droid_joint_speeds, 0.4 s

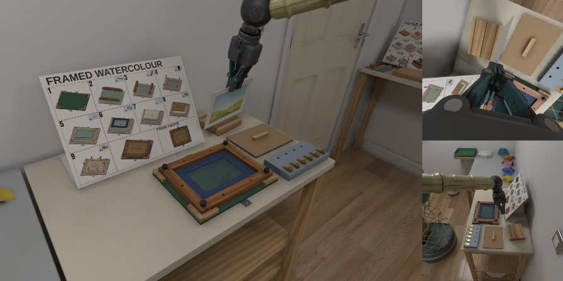R joints 123 41 46 91 105 60 -54, 873 -302 1007, 25 -2 -97, -97 -9 -24, 0. Torso joints 627. Camera 289 323 1316, 63 -58 -52, -65 -76 5

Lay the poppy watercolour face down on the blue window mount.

[0.27, 0.05, -0.27, 0.90, -1.22, -0.47, 1.45, 1.00, 0.000]
